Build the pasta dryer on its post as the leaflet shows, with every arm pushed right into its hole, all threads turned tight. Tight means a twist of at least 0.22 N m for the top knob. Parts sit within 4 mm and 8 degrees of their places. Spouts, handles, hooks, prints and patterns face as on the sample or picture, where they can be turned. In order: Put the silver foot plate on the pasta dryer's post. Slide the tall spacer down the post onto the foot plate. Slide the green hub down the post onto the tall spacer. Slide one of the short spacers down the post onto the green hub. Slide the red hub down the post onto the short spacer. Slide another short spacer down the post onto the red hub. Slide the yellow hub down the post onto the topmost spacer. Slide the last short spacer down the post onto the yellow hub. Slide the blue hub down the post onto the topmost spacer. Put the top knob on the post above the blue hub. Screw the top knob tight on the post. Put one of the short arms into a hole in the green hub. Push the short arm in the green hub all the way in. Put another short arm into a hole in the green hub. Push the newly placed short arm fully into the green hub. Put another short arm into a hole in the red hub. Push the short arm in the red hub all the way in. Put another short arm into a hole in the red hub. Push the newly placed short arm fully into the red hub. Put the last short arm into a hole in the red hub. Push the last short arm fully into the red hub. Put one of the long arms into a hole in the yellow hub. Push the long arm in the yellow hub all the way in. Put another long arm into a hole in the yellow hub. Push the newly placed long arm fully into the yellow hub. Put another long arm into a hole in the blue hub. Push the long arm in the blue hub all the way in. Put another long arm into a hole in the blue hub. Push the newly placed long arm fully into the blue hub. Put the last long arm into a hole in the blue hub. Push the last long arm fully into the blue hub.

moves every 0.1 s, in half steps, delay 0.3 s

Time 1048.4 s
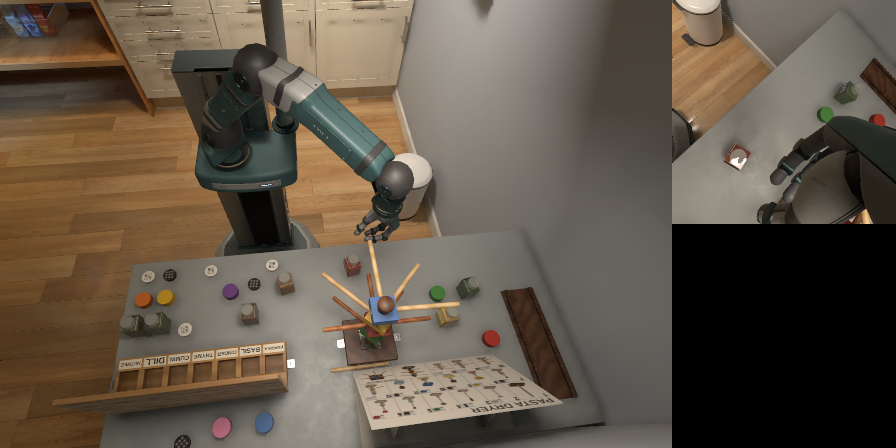C559 R524700361440580492579560511016t515529625i521564625m501558622e464619409

R516456507m503502501
R513464506500498500500
R508478503m502500500
R502492499
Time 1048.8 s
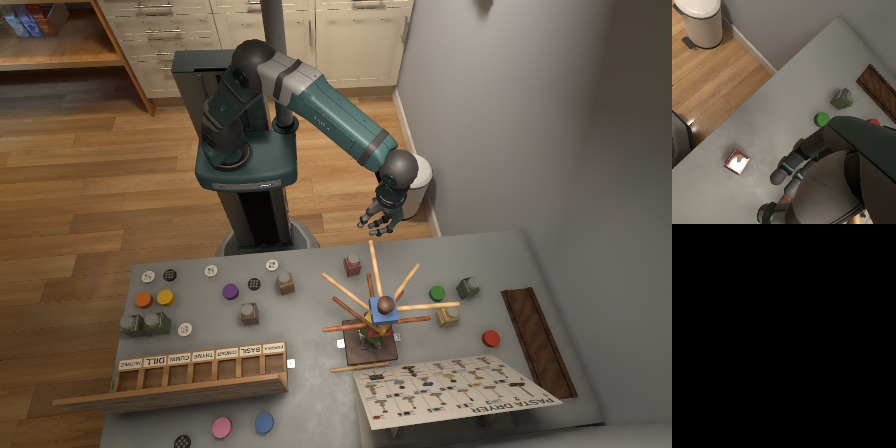C559 R526694363440580492579560511020t515529625i521564625m501564625e463618411

hold
hold
R498500501
Rt500496501i500507502m500496498
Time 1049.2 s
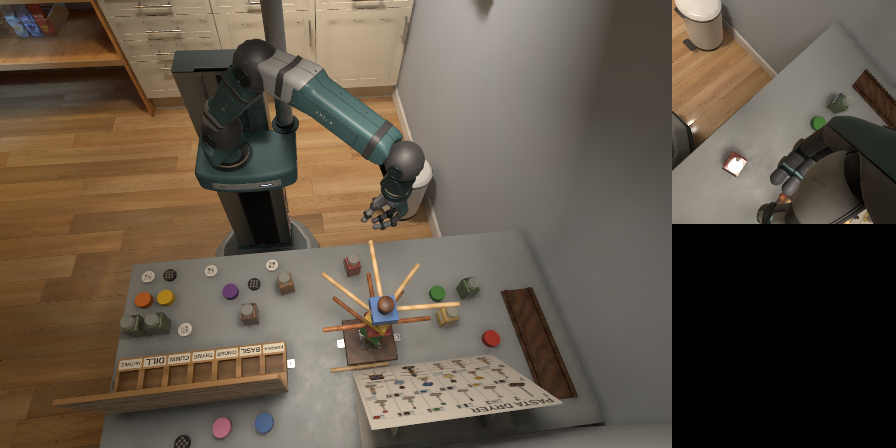C559 R528690364441580491579560511020t515529625i521564625m504565625e464618411

Rt499483502i498520503m501485486
Rt500469501i496532501m502479468
Rt500466498i495533497m502486460
Rt500474496i496522495m501494465
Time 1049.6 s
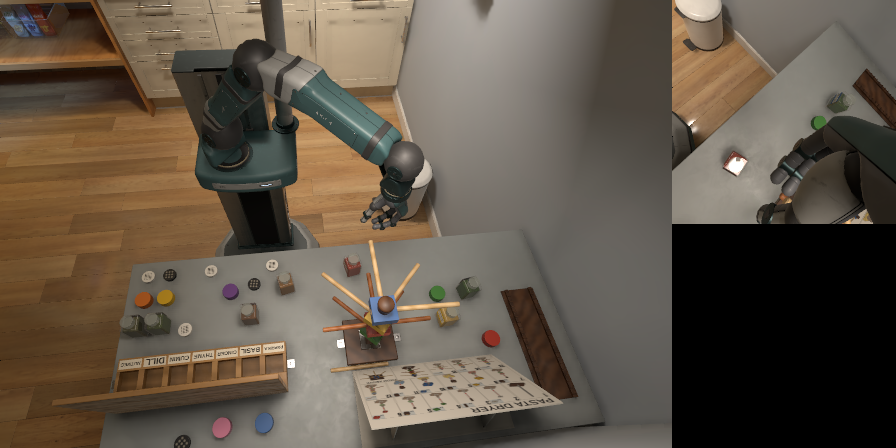C559 R528690364441580491579560511021t515529625i521565625m504564625e464618411

Rm501500481
Rt500493498m500499492
Rm500500497
hold
